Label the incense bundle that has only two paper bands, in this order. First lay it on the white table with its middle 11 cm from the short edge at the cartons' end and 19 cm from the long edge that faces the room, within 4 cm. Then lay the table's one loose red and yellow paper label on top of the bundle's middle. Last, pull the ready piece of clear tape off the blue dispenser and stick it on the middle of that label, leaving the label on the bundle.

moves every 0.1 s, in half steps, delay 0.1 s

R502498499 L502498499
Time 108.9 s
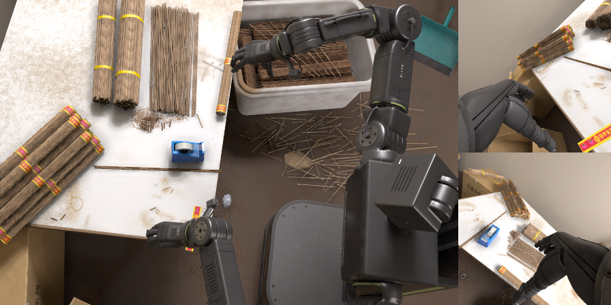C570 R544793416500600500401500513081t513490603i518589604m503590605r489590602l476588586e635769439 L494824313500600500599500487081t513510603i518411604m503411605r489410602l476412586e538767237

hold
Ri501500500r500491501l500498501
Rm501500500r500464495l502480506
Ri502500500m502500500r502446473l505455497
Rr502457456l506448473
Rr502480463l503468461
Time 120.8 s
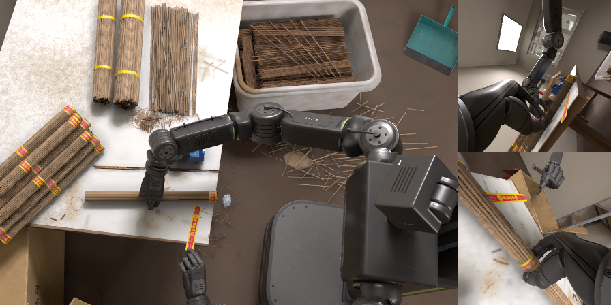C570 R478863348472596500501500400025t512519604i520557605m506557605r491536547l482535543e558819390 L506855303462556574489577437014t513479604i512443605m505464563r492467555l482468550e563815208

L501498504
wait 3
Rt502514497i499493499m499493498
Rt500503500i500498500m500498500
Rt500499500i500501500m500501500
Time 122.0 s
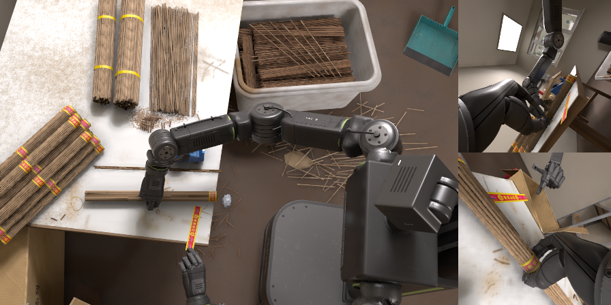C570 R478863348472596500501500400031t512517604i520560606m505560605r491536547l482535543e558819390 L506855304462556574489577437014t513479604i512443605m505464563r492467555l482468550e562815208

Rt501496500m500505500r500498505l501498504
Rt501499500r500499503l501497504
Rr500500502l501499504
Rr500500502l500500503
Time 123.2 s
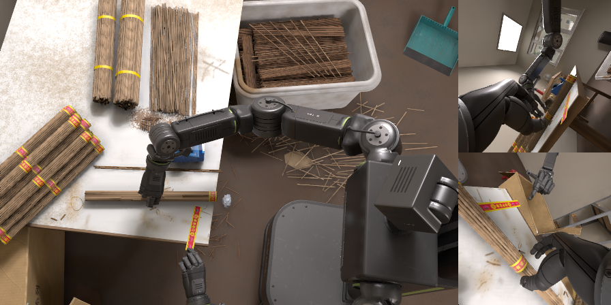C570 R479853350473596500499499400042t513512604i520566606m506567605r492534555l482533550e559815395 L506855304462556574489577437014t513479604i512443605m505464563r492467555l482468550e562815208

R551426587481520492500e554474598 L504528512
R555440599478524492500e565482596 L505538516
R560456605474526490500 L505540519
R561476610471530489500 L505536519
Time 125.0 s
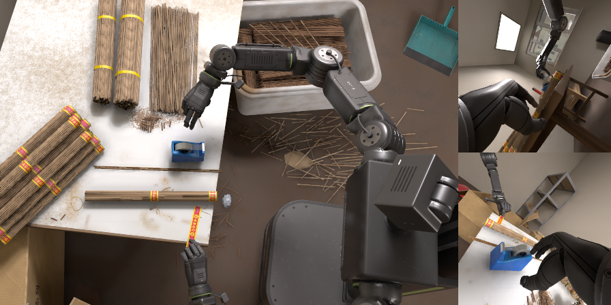C570 R508842400480593468451463421042t513512604i520566606m506567605r492534555l482533550e599813433 L507866312462556574489577437014t513479604i512443605m505464563r492467555l482468550e561823215

L502498496
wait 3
L500500500i500501500
Lt500496500i500505500
hold
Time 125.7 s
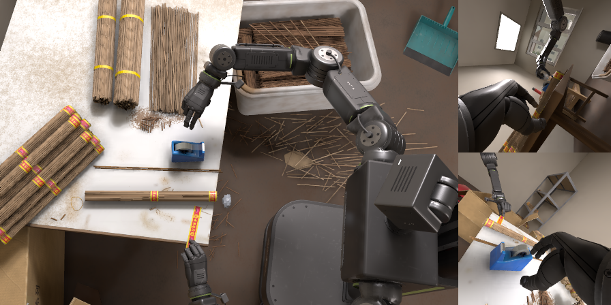C570 R508842400480593468451463421042t513512604i520566606m506567605r492534555l482533550e599813433 L507866311462556574489577437014t513479604i513443605m505464563r492467555l482468550e561823214

Lt500496500i500505500
Lt500497500i501505500
Lt500497500i501505500
Lt500497500i501505500
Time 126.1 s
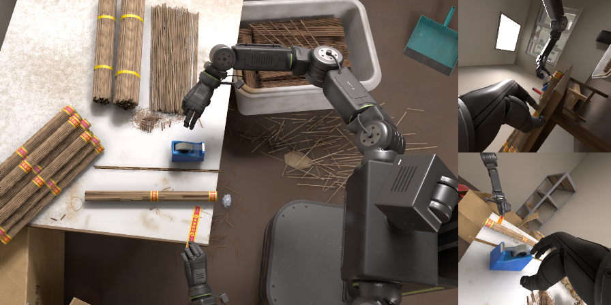C570 R508842400480593468451463421042t513512604i520566606m506567605r492534555l482533550e599813433 L507866311462556574489577437006t513475604i513449606m505464563r492467555l482468550e561823214

Lt500496500i501505500
Li501505500
Lt500496500i500505499
Lt500496500i500505499
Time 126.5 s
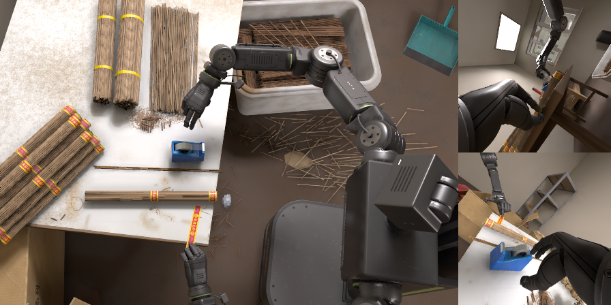C570 R508842400480593468451463421042t513512604i520566606m506567605r492534555l482533550e599813433 L507866311462556574489577437000t513471604i514455606m505464563r492467555l482468550e561823214

Li500505499
Lt500496500
Lt500495500i501504499
Lt500494500
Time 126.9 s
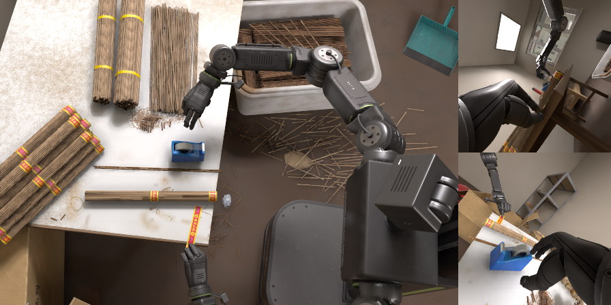C570 R508842400480593468451463421042t513512604i520566606m506567605r492534555l482533550e599813433 L507866311462556574489577437000t513469605i514457605m505464563r492467555l482468550e561823214

Lt500493500
Lt500492499i500502499
Lt500491497i501507498m500500499
Lt501484495i502515494m500500498r500499498l501499498
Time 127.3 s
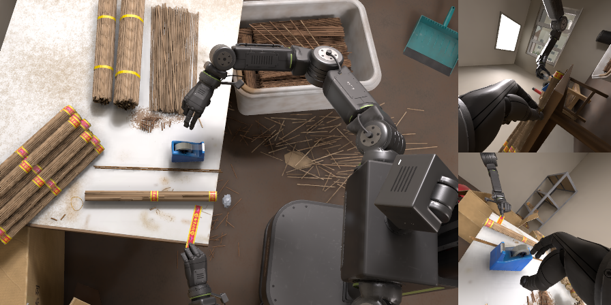C570 R508842400480593468451463421042t513512604i520566606m506567605r492534555l482533550e599813433 L507866311462556574489577437000t513467606i514456606m505464563r492467555l482468550e561823214

Lt502479492i504520491m500500497r500500497
Lm500500497l501500498
L502496499i501520491m500500497r500500498l500500498
L502492499m500500497r500500498l500500498
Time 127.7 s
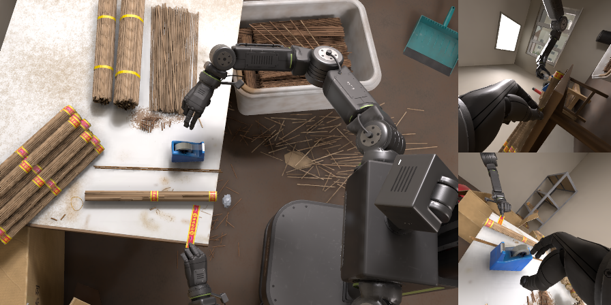C570 R508842400480593468451463421042t513512604i520566606m506567605r492534555l482533550e599813433 L507866311462556574489577437000t512466606i514456606m505464559r492467553l483467548e561823214

L500480497r500500498l500500498
L498466494m500500497r500500498l500500498
L492448496504496499500r500500498
L482432499508492497500m500500498r500500498l500499498
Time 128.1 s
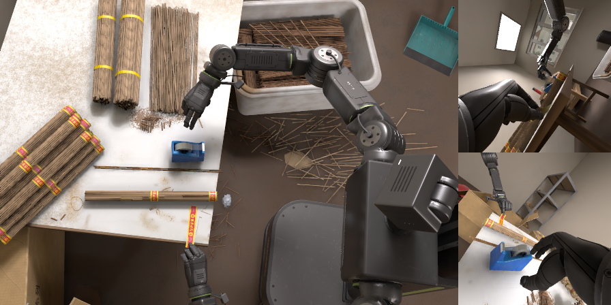C570 R508842400480593468451463421042t513512604i520566606m506567605r492534555l482533550e599813433 L507862311462556574489577437000t513466606i514456606m505463556r492467550l482467546e561822213

L471418502512486493500m500500498r500499498
L462408507515484490500l500499498
L458406508517482489500m500499498r500499499
L458408508517480489500r500499499l500499499
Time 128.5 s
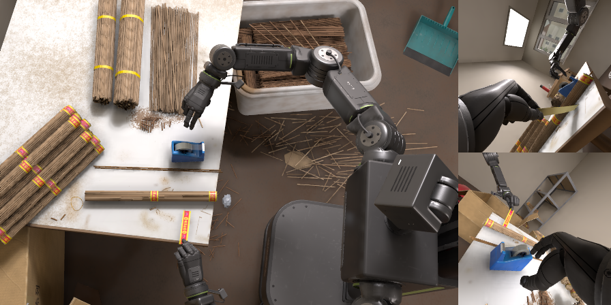C570 R508842400480593468451463421042t513512604i520566606m506567605r492534555l482533550e599813433 L502848312459552575497581442000t512466606i514456606m505463554r492466548l482466543e561819211

L467424506513484490500
L478444505509488493500r500499499
L487468503
L496484501504496499500r499499499
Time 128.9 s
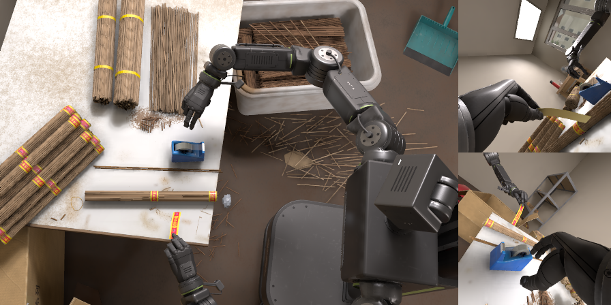C570 R508842400480593468451463421042t513512604i520566606m506567605r492534555l482533550e599813433 L496836313455550574507585448000t512466606i514456606m505462553r492465547l482465543e560818211

hold
L502498499
hold
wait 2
Rt507503501i501505500m500502500
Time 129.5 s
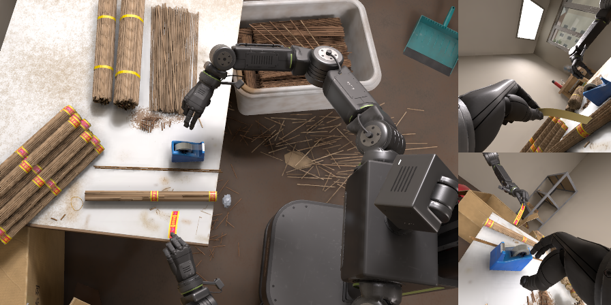C570 R508842400480593468451463421042t513512604i520566606m506567605r492534555l482533550e599813433 L495834313454549574508586449000t512466606i514456606m505462553r491464547l481465543e561818211

Rt529518497i501519498m500510501r500498506l500500502
Rt543537485i502536490m499532500r498513534l499501516
Rt537553470i502542482m499546491r495553544l492525536
Rt509558462i501531482m498548480r494581523l484561526
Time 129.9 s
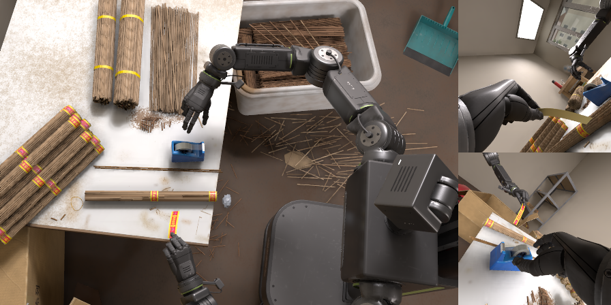C570 R508842400480593468451463421043t549535598i521593601m505588607r491535578l481532560e599813433 L495834313454549574508586449000t512466606i514456606m505462553r491464547l481465543e561818211

Rt490543470i500518485m499531481r495576493l485567505
Rt489522483i500509491m499512491l489546487
Rt492507495i501503498r500510493
Rt497496506i501493507m500475515r501490507l499500499
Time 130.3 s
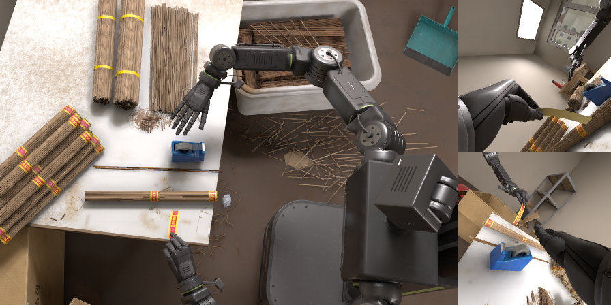C570 R508842400480593468451463421025t550585563i522619583m504626589r485620585l466600575e599813433 L495834313454549574508586449000t512466606i514456606m505462553r491464547l481465543e561818211

Rt492490512i502485513m500429511r504446516l504473514
Rt486485514i502478515m501412476r506418489l512439504
Rt483486510m501436451r505429455l516436474
Rt486490505m501476455l510459459
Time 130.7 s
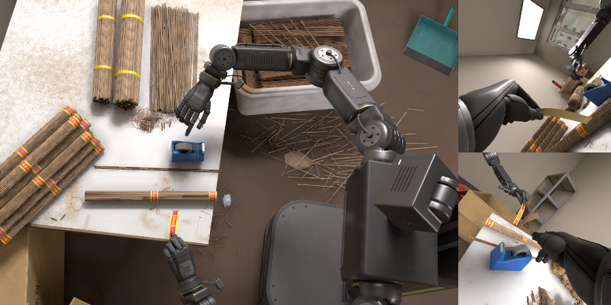C570 R508842400480593468451463421000t538574576i525601597m504543587r490548592l475556586e599813433 L495834313454549574508586449000t512466606i514456606m505462553r491464547l481465543e561818211

Rt492497500i500494503
Rt498497500m500501494
Rt500497501r500501496l500501496
L495498507
